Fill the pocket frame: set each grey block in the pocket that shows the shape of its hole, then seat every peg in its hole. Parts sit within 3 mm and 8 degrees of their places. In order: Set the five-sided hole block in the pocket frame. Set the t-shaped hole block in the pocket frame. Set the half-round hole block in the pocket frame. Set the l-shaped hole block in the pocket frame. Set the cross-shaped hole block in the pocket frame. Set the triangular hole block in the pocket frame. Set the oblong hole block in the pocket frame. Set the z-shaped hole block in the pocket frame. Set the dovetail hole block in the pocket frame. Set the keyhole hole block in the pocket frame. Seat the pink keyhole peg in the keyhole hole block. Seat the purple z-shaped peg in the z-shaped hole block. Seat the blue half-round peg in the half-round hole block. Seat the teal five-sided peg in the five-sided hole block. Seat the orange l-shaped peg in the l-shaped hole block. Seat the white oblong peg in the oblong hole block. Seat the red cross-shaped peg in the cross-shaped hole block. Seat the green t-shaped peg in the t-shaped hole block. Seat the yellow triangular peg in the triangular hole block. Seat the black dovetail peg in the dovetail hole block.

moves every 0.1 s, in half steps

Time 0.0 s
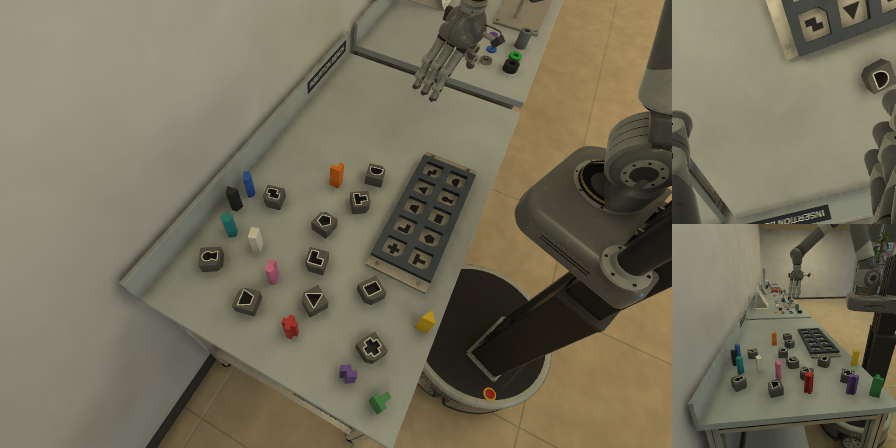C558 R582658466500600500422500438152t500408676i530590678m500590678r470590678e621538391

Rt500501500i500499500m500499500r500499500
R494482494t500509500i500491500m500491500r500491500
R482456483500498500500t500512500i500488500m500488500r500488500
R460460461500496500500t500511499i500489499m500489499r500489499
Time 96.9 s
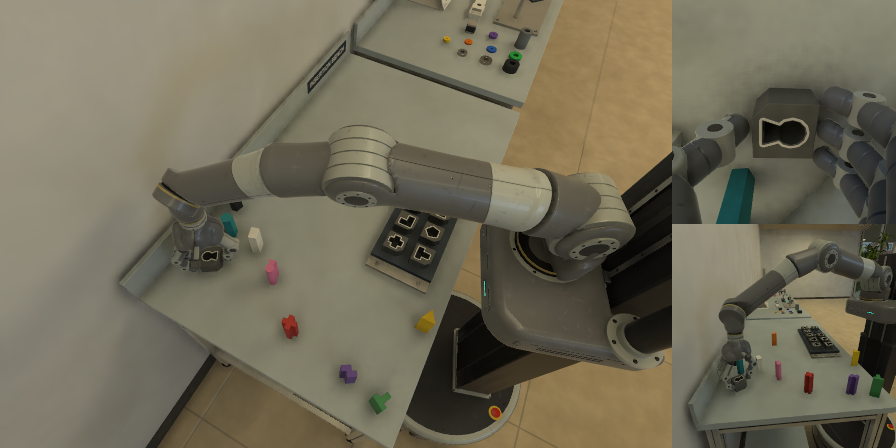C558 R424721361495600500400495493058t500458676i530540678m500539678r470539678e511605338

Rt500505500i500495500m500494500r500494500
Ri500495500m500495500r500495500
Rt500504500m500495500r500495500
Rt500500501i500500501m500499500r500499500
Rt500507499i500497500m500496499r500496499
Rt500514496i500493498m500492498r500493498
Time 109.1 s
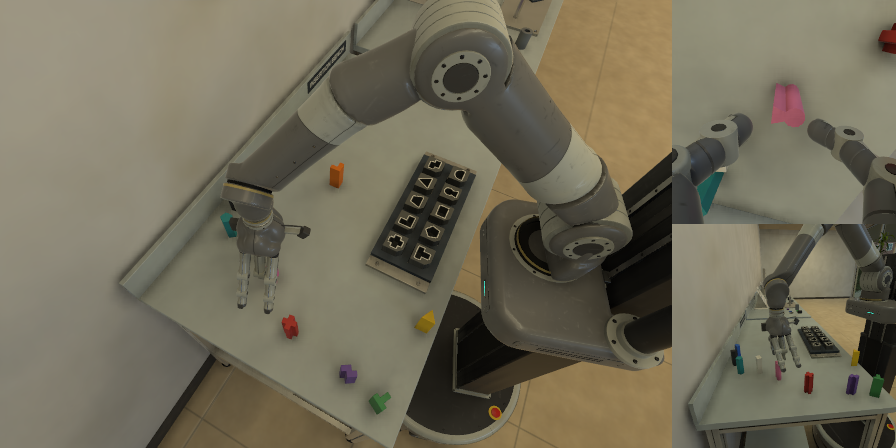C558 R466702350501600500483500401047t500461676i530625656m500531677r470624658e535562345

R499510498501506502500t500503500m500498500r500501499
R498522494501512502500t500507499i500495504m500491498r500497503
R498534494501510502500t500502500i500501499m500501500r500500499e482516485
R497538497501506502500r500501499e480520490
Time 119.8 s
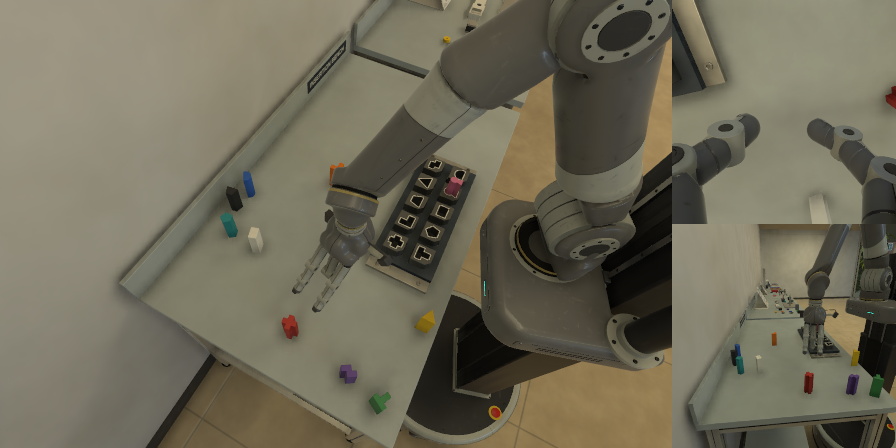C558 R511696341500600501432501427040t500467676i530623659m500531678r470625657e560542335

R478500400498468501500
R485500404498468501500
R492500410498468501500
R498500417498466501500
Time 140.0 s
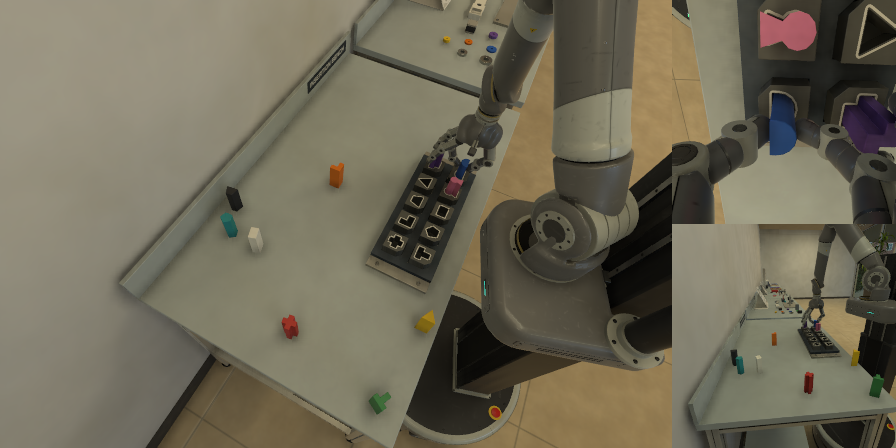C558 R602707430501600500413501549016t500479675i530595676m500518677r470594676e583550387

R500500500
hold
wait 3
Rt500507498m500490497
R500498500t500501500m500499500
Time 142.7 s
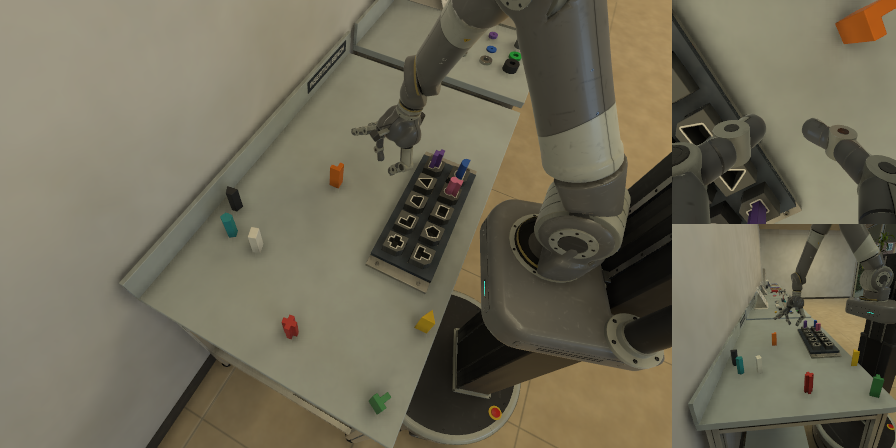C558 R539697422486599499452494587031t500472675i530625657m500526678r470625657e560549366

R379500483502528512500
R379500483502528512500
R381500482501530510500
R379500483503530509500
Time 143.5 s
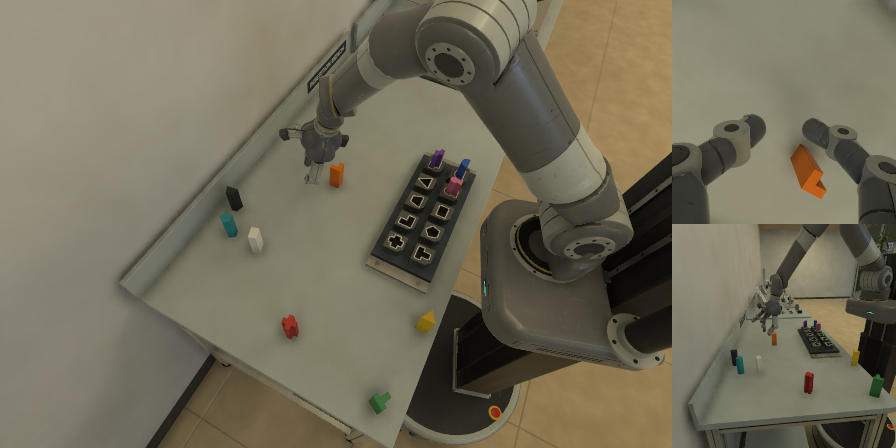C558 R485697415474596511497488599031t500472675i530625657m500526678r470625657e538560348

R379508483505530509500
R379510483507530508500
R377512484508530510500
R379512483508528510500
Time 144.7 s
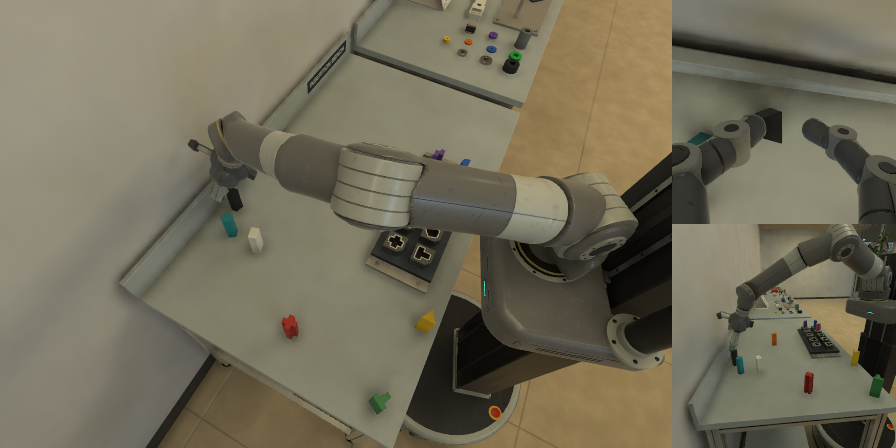C558 R434702407473591531540481590031t500472675i530625657m500526678r470625657e515595322

hold
R500500500
R501490497t500494501m500505500
R507470496
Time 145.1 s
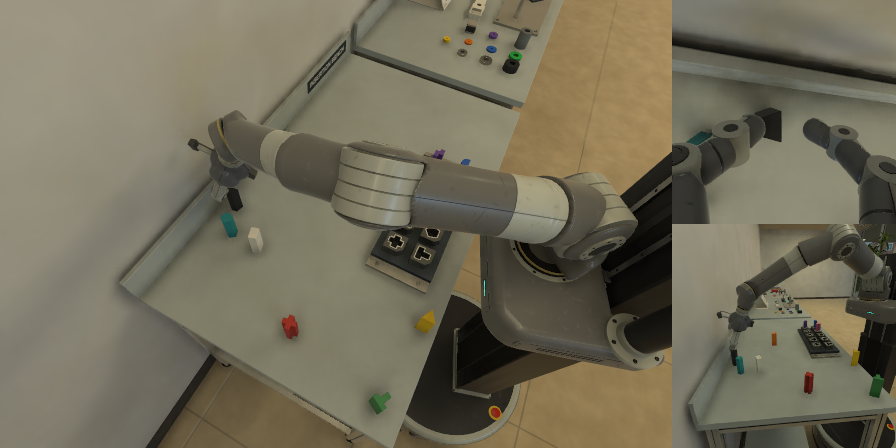C558 R435700407473591531540481590035t500470676i530625657m500528678r470625657e515594322

R515464489e513474481
R524482477e513478475
R527496472t500499500e515478474
R529502472e515478474
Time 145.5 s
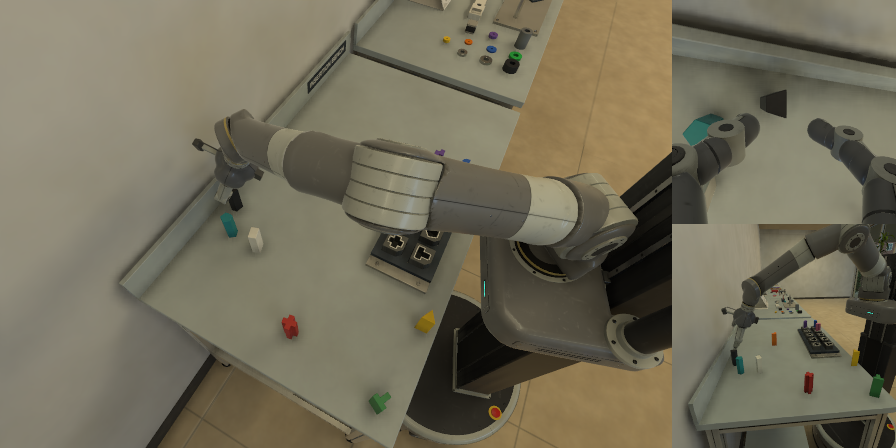C558 R440697402473591531540481590041t500467676i530625657m500531678r470625657e518588317

R529500474e513478477
R529500474e515478476
R527500474e516480478
R527500472e515482480
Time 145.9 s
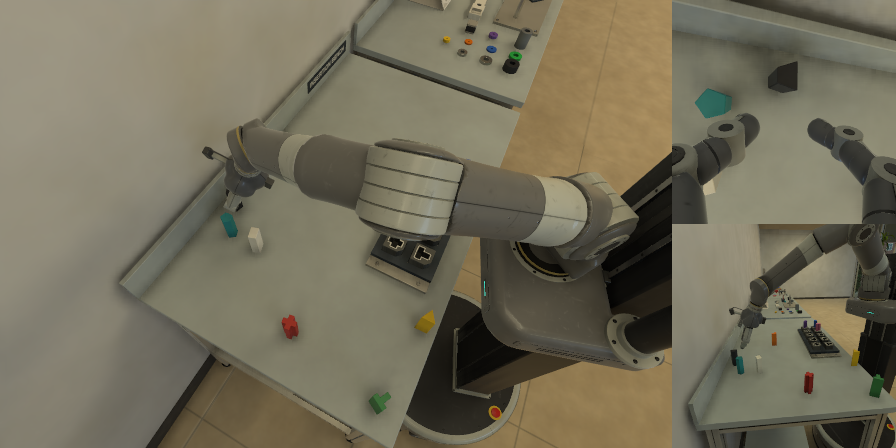C558 R446697396473591531540481590041t500467676i530625657m500531678r470625657e522583312

R524500475e515484480
R522500476e513486481
R520500479e511488484
R518500479e511488484
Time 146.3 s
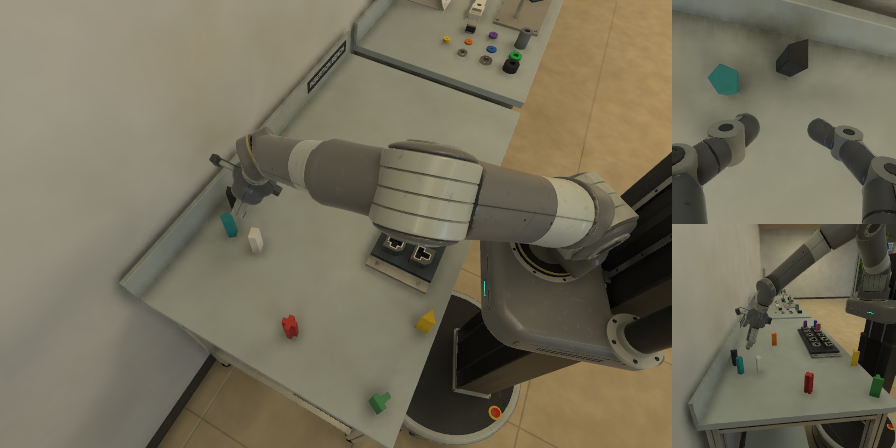C558 R451697391473591531540481590041t500467676i530625657m500531678r470625657e525580308

R517500480e510492486
R513500481e510492486
R509500482497492499500e509482503
R506500487497474497500e512464536
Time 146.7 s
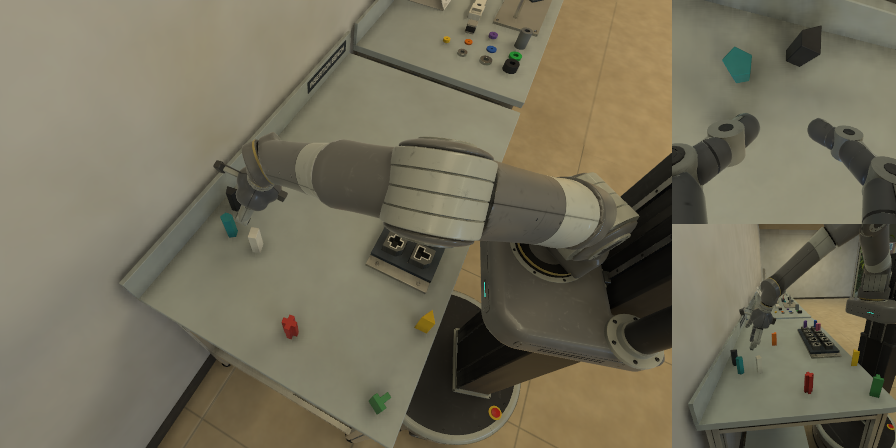C558 R453697387472591529535482592041t500467676i530625657m500531678r470625657e527577307

R506502492496456495500e517450570
R504500492494438494500e520446599
R500498494493426492500
R496496495495420491500
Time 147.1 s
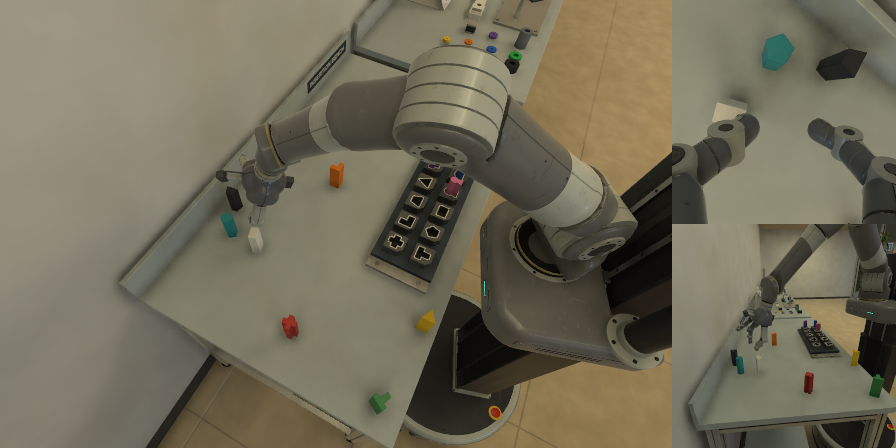C558 R454697385467594511486484598041t500467676i530625657m500531678r470625657e531566325

R492496496497416491500
R489498497498414488500
R487500498500414487500
R483500499500416487500
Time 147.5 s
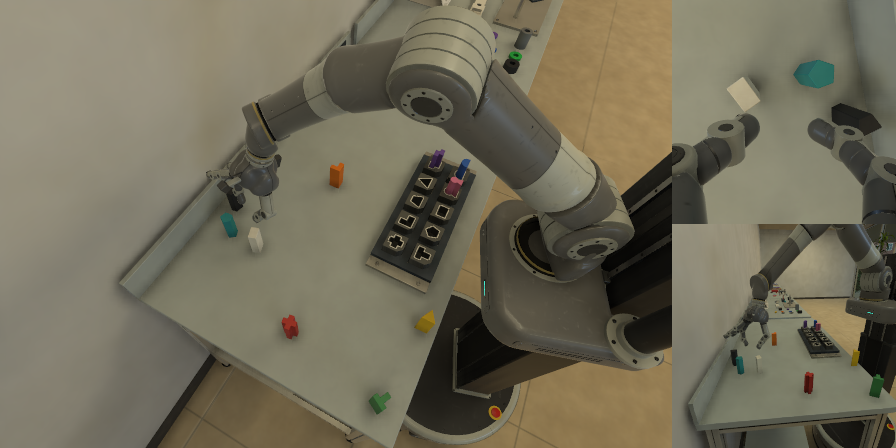C558 R451696383475596492428487568041t500467676i530625657m500531678r470625657e531567342

R481500500503416489500
R479500501505414490500
R475502500508414491500
R473502501509416495500e474544517
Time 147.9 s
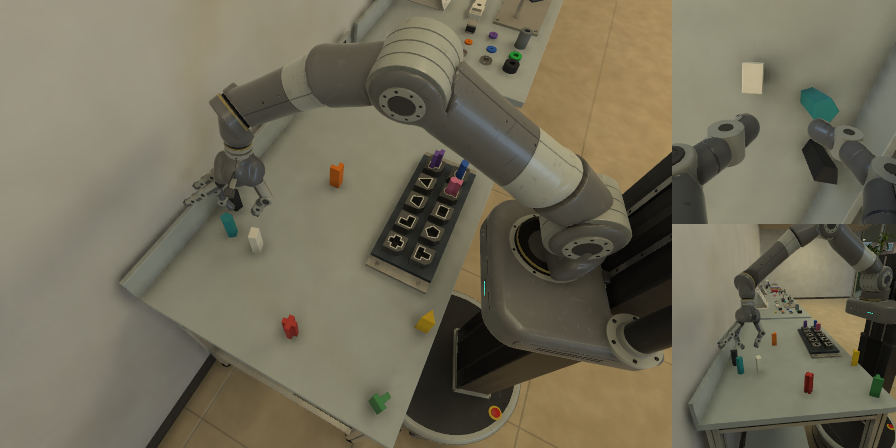C558 R446697383490598485401491508041t500467676i530625657m500531678r470625657e526575351

R471506501511416496500
R471508501511416496500
R469512502512416498500
R470512504513416500500
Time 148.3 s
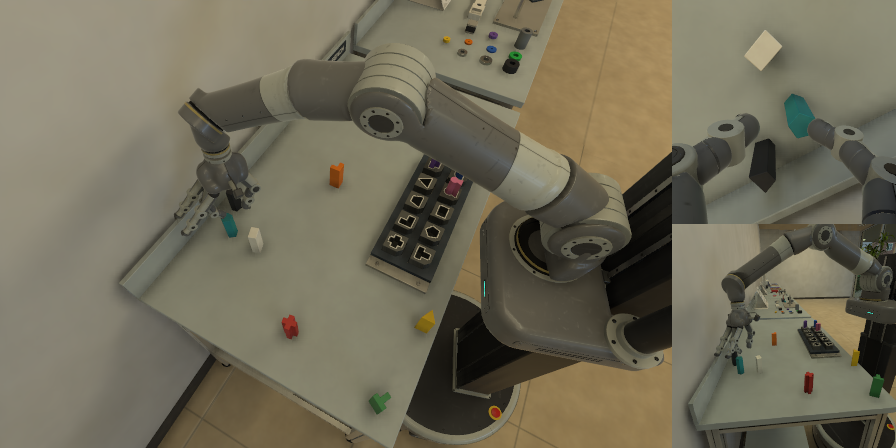C558 R440699384501600491417496445041t500467676i530625657m500531678r470625657e521585354

R470512504511418503500
R472512503510426505500
R476510504508438506500
R484506501506456504500
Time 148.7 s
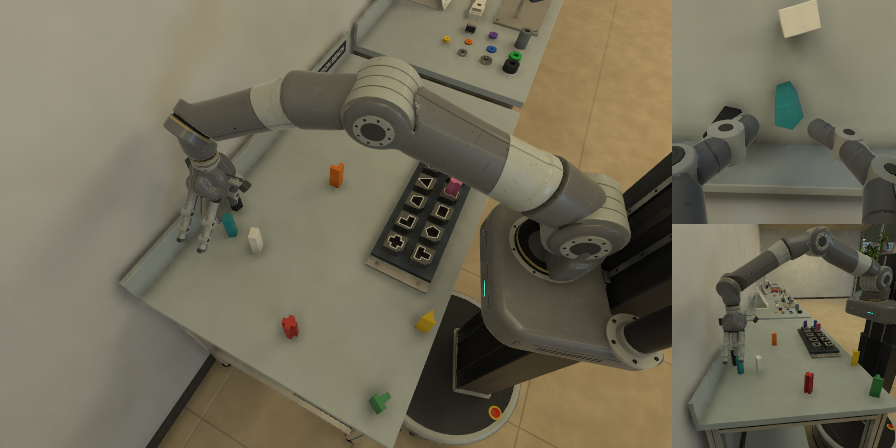C558 R434701385500600498456499410041t500467676i530625657m500531678r470625657e519591355

R492502501503474503500
R496500499
hold
hold
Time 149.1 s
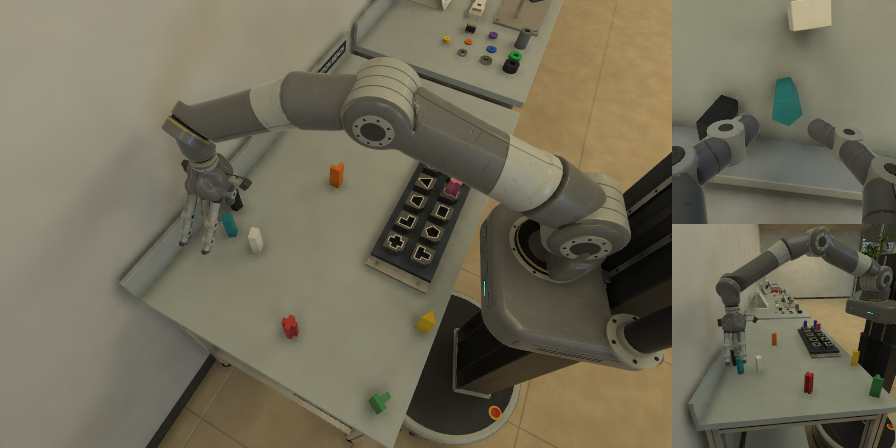C558 R433701385500600499463499407041t500467676i530625657m500531678r470625657e519591356

R501514497502508499500
R502528493502514499500
R500540494500512500500
R499540496500508500500
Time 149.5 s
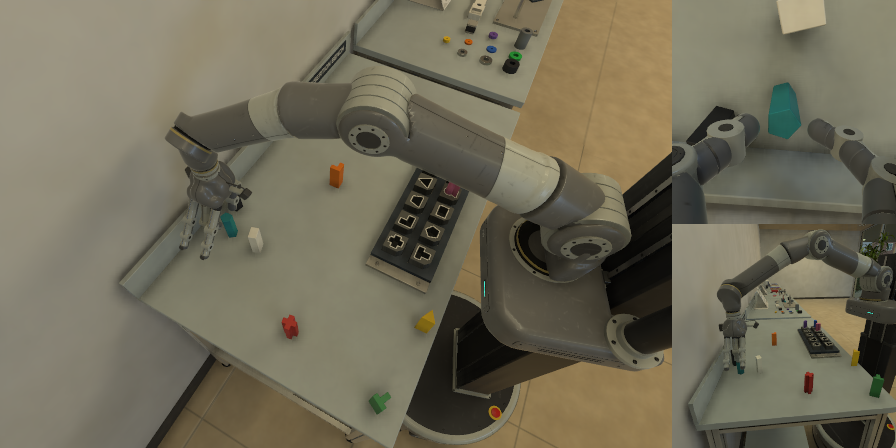C558 R434708384500600500456500410041t500467676i530625657m500531678r470625657e517594355

R499532498
R499522498
R500512500
hold
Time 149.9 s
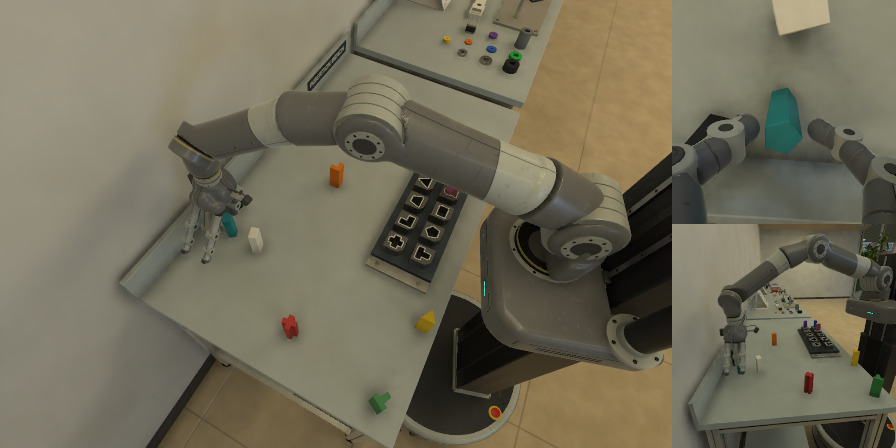C558 R433712384500600500455500411041t500467676i530625657m500531678r470625657e516597355

hold
hold
Rt500505500m500496500
Rt500512500m500488500
Rt500502499m500498499
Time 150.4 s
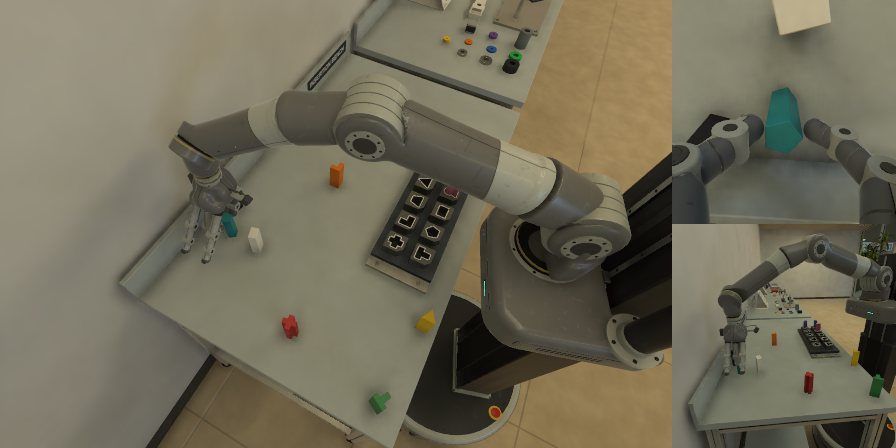C558 R433712384500600500455500411030t500472676i530625657m500525678r470625657e516597355

Rt500507498i500498502m500491497r500498501
Rt500503499i500499500m500495499r500499500
Rt500510498i500497502m500487497r500498502
Rt500514496i500494505m500480494r500493506
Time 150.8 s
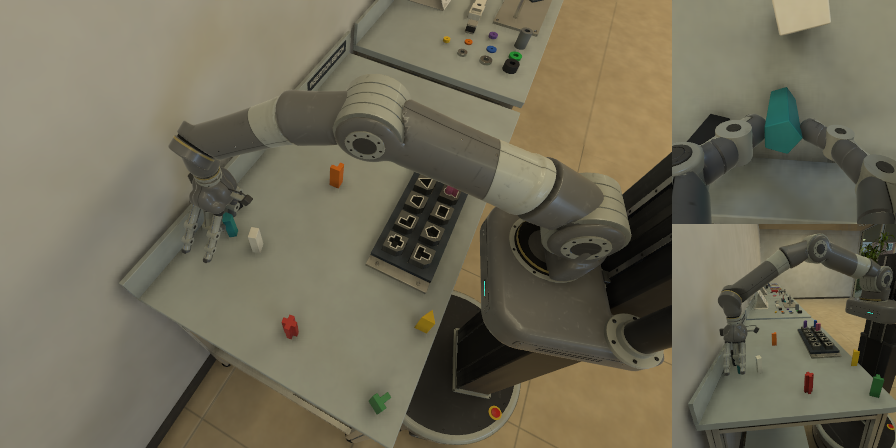C558 R434712384500600500455500411026t500474676i530619662m500523678r470623658e516597355

Rt500515495i500493505m500478492
R502498499i500494505r500492506
R502486499i500495503r500492506
R502468499i500498501r500492505
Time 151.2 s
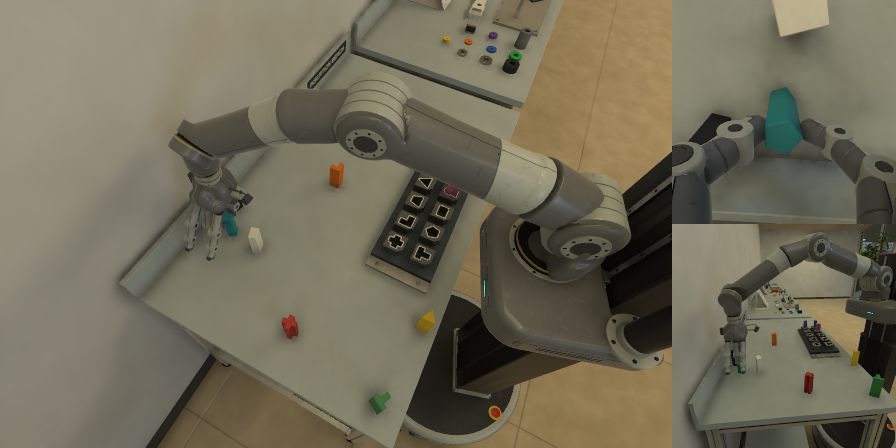C558 R434710384500600500455500411025t500475675i530609669m500523678r470613666e517596355

R513440500i500498501r500492505
R530416501i500494504r500492505e528424482
R559404502500502500500i500493504r500492505e544400473
R584406500500504500500r500492505
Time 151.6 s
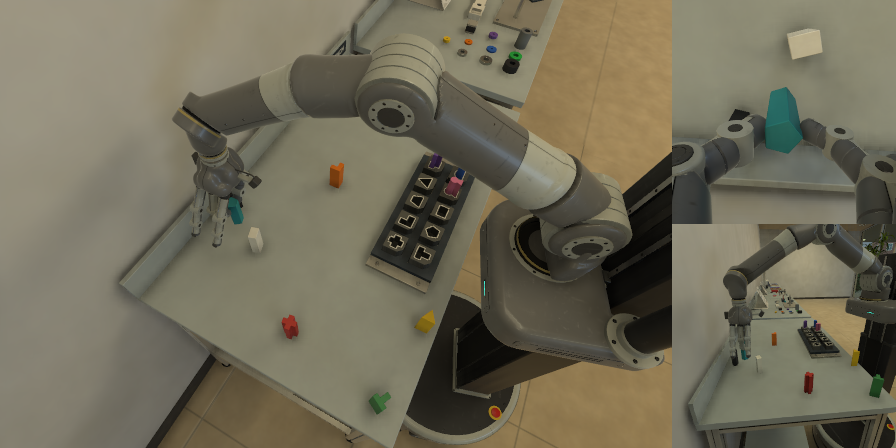C558 R443692384499600500454500411025t500475675i530603673m500523678r470603673e523580351

R597412502499506498500
R604420502i500497501r500496502
R606442501499504498500
R604464502499506498500i500496502
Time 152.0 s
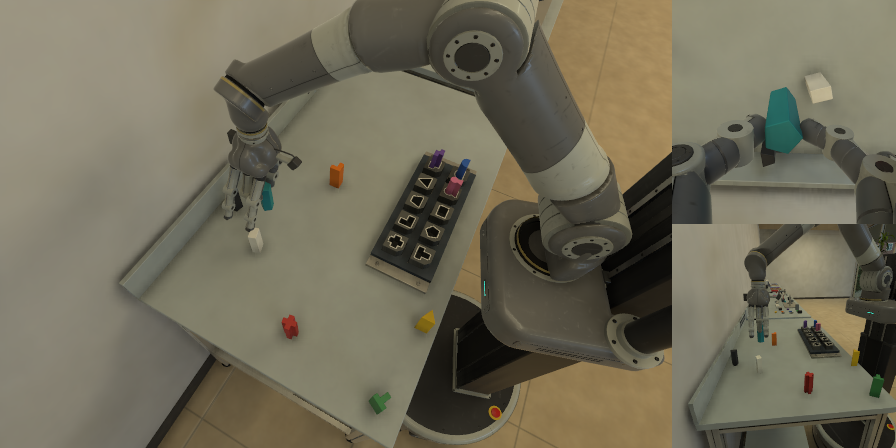C558 R466677384498600500451499413025t500475675i530600674m500523678r470598675e541557348

R595482502i500496502r500499500
R585498502499504496500
R563520500i500497501r500498500
R539538502501502497500r500497501
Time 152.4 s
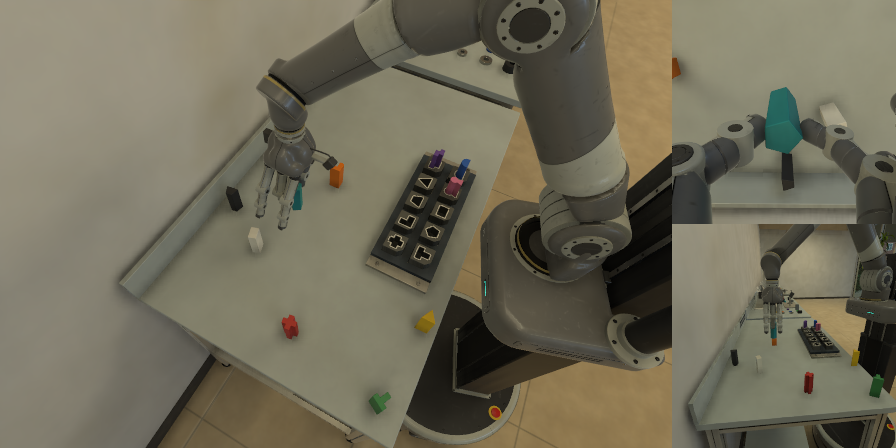C558 R482678384499600500449500414025t500475675i530595676m500523678r470596676e552548348

R517532501
R504514501
hold
hold
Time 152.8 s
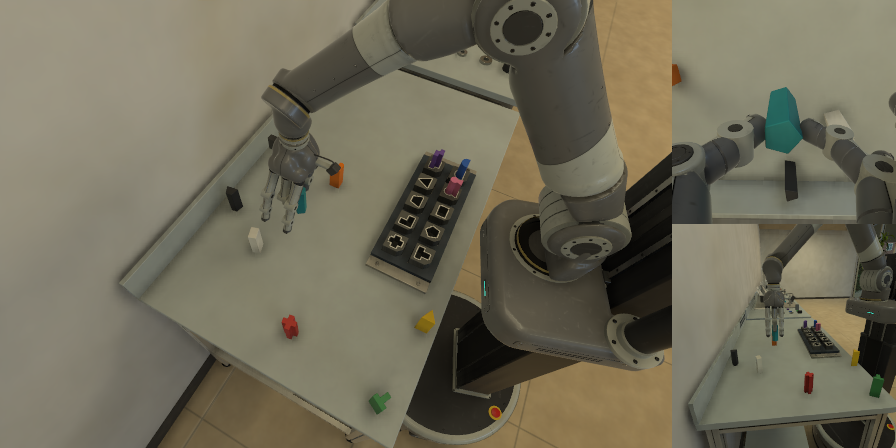C558 R483682384499600501449500414025t500475675i530595676m500523678r470594676e551549348

R500498500
B492500500
B477500500
B463500498
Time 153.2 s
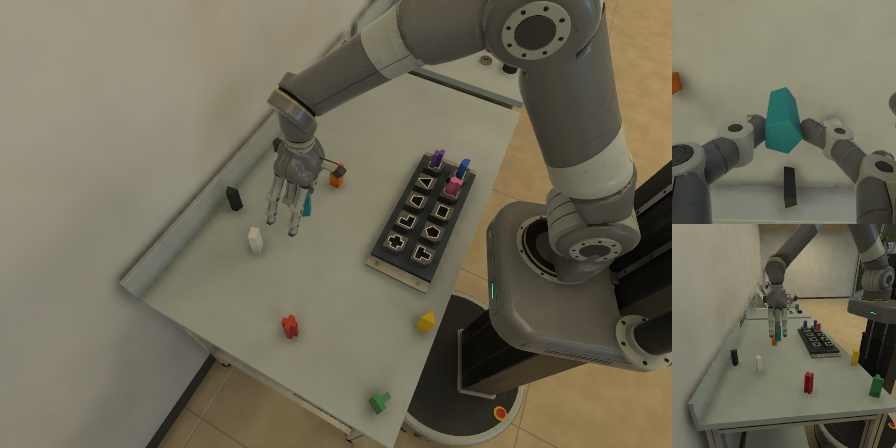C558 R489682382500600501450501414025t500475675i530595676m500523678r470594676e555549347

B453500496
B450501496
B455501496
B466501499
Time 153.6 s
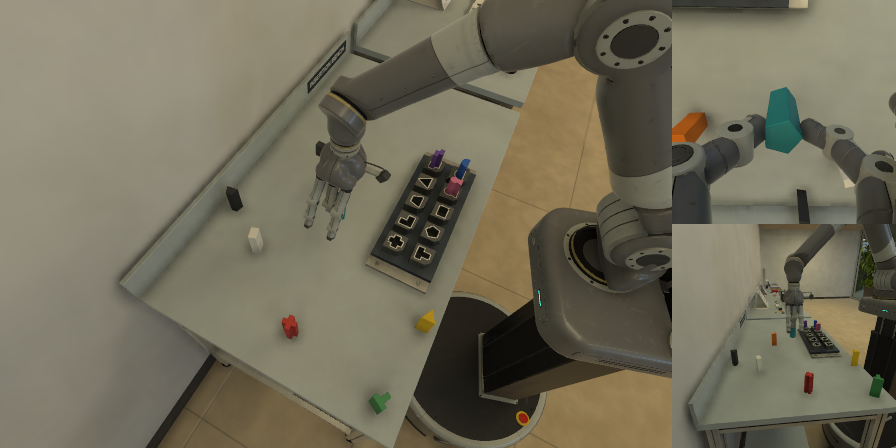C558 R510681379499600501449500414025t500475675i530595676m500523678r470594676e575549343

B480501500
hold
hold
hold
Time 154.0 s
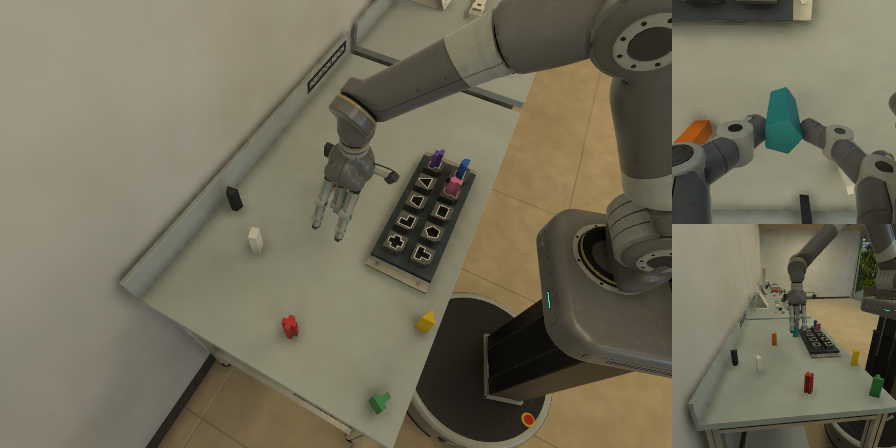C558 R513682379500600501449500414025t500475675i530595676m500523678r470594676e580549342

hold
hold
hold
hold
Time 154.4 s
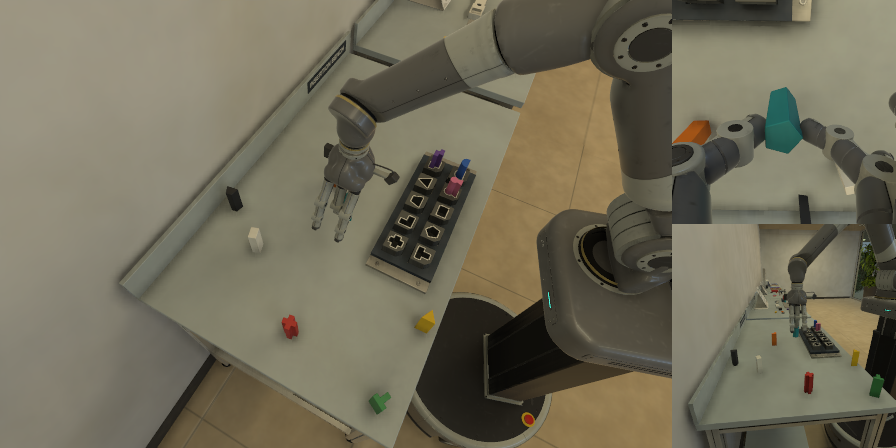C558 R513681379500600501449500414025t500475675i530595676m500523678r470594676e580549342

hold
hold
R517496501500502500500 B500500500
R540490500500504500500
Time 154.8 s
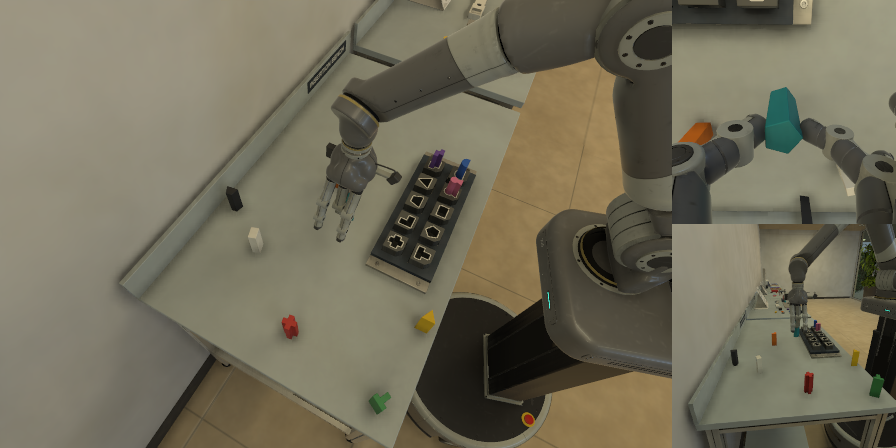C558 R515681379500600501448501415025t500475675i530595676m500523678r470594676e581548342

R576480500500510500500
R606474501500514500500
R621480502500514500500
R625488501499516498500
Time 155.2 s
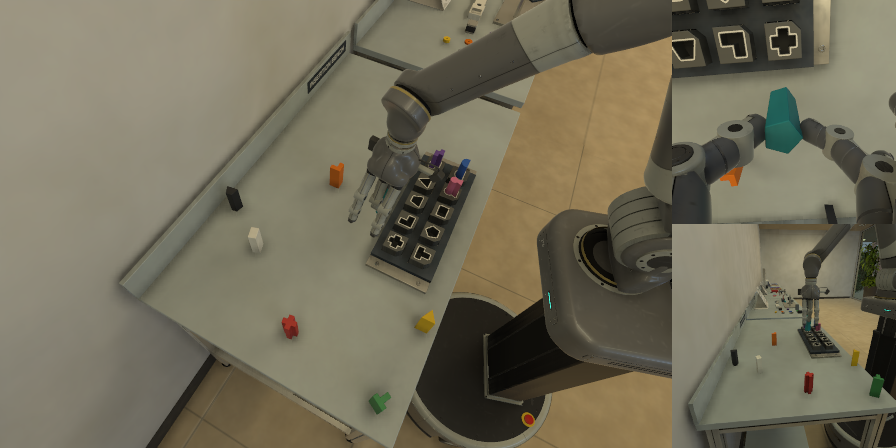C558 R539677379499600501440500420025t500475675i530595676m500523678r470594676e596540340

R625494501499516498500
R625506501499516498500
R616542502499514496500
R599578501499512496500
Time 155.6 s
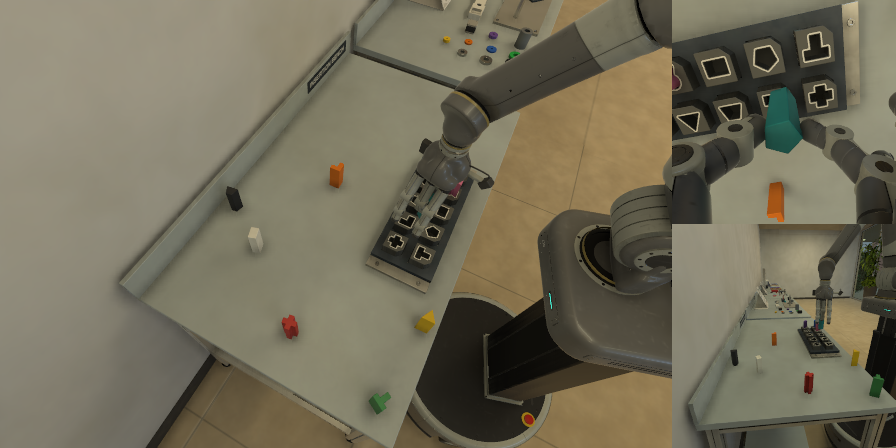C558 R565682379500600500431500428025t500475675i530595676m500523678r470594676e610535339

R568590501499508498500
R540580501500506500500
R521546499
R506512500
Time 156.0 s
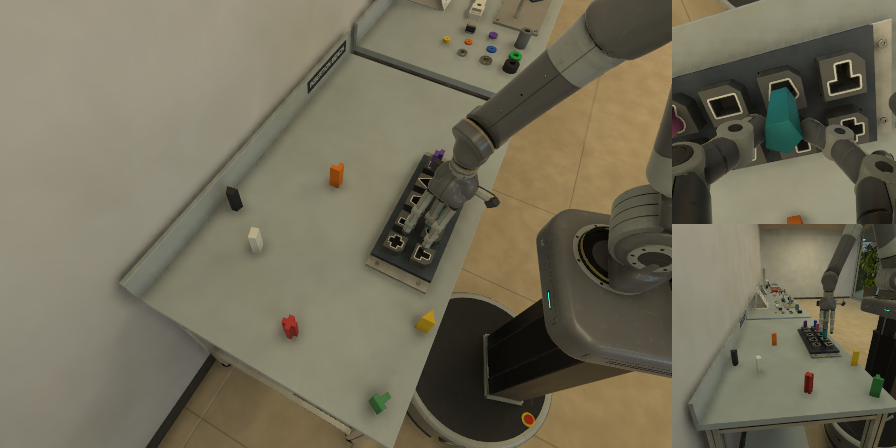C558 R573696379500600500428500430025t500475675i530595676m500523678r470594676e602539346

R502498499
hold
R500500500
R501504497498504501500m500478491
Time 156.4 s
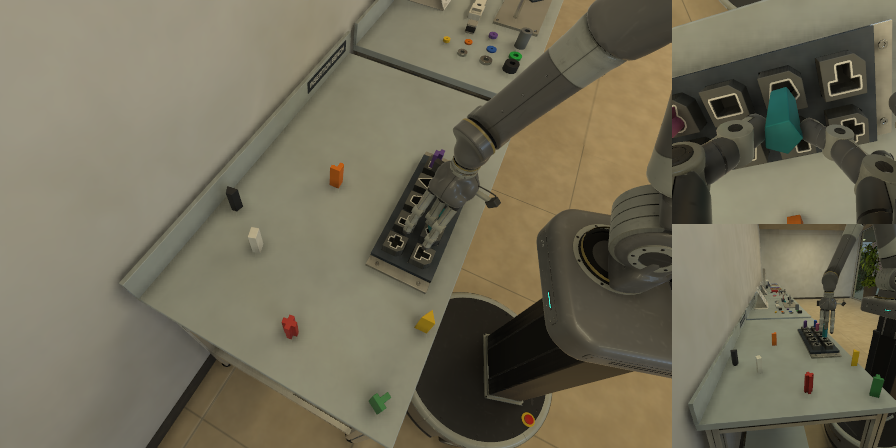C558 R573696379500600500428500431025t500475675i530595676m500523677r470594676e602538346

R503508495498508501500
R501508497
R500510500
R500510500498500501500
